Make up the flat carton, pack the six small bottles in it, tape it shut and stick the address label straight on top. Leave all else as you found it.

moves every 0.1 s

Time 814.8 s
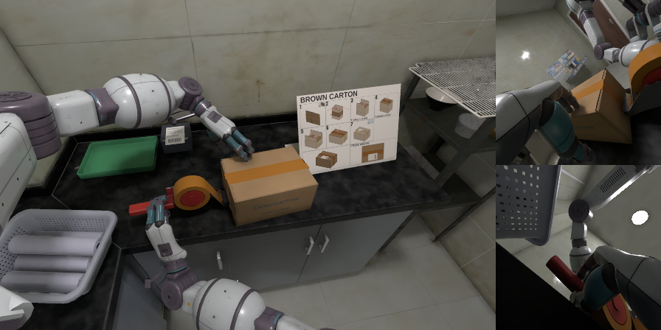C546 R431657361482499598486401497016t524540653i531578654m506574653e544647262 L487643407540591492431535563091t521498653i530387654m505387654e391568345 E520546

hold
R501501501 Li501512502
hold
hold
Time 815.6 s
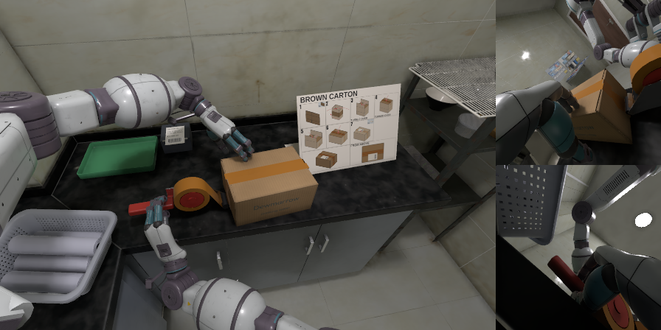C546 R430657361482499598481402496015t523540653i528578654m506574653e544647263 L487643407540591492431536564091t521498653i530387655m505387654e391569345 E520546

R494497500503500491500
R496498500503499490500
R498498501503499490500e507501498
R499499501502500491500
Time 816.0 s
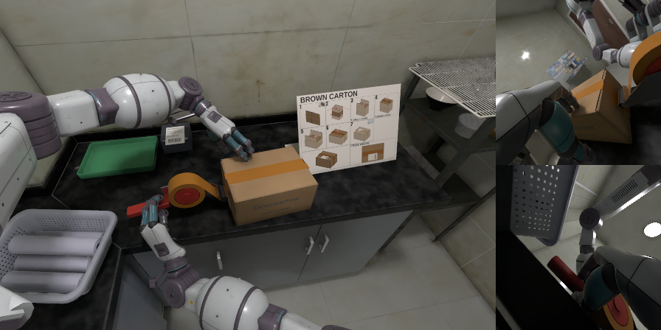C546 R429657361481498598471405492016t522540653i528578654m506574654e546647263 L487643407540591492431536564091t521498653i530387655m505387654e391568345 E520546

R499500500502500492500e504504493
hold
hold
Li502511500
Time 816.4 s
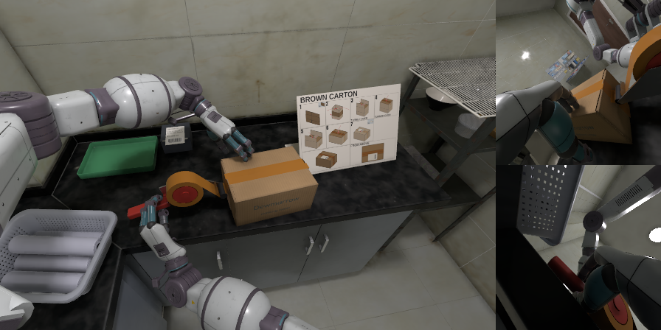C546 R428657361481497598465407491016t522540653i528578654m506575654e547648262 L487643407540591492431536564091t521498653i530387655m505387654e391569345 E520546

hold
hold
R501502500499500501500
R502504500499500503500t495533486
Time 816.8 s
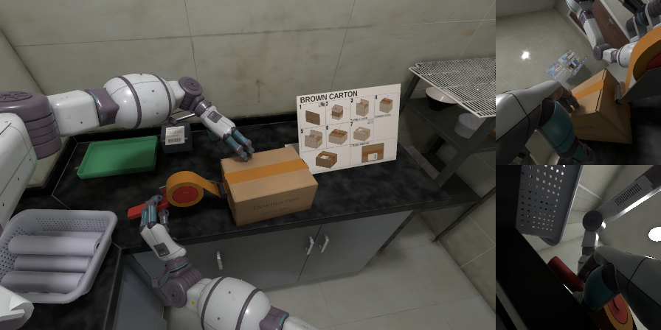C546 R428657361481498598467406492016t521540653i528578654m506575654e547648261 L487643407540591492431535563091t521498653i530387654m505387654e391569345 E520546

R502504500
hold
hold
hold
Li501512501
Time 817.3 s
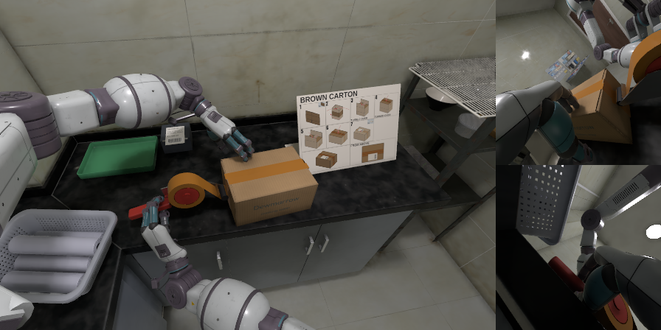C546 R429658361481498598468405492016t521540653i528578654m506575654e546648261 L487643407540591492431535563091t521498653i530387654m505387654e391569345 E520546

R501500501
R502500501
R503500502
Li501512502
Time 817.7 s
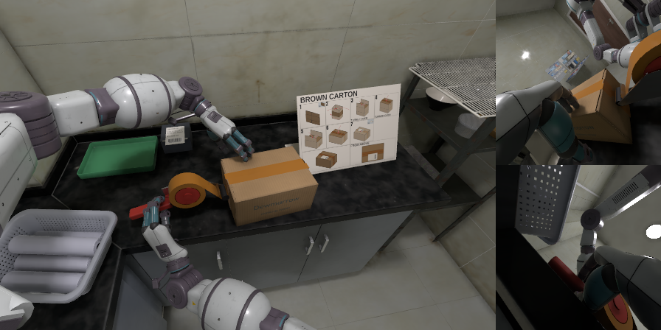C546 R430658361481498598468405492016t521541653i528578654m506575654e547648261 L487643407540591492431535563091t521498653i530387654m505387654e391569345 E520546

R503500502
hold
hold
R502500502
Rt494533487 Li501512500
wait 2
R500491501499500504500
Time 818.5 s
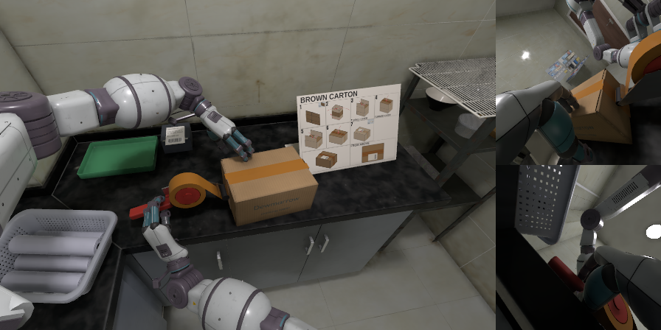C546 R430658361481498598468406492016t521541653i528578654m506575654e547648261 L487643407540591492431535563091t521498653i530387655m505387654e391569345 E520546

R498480501497500510500
R499470501495500515500
R501465501495501517500
R504463501495501518500
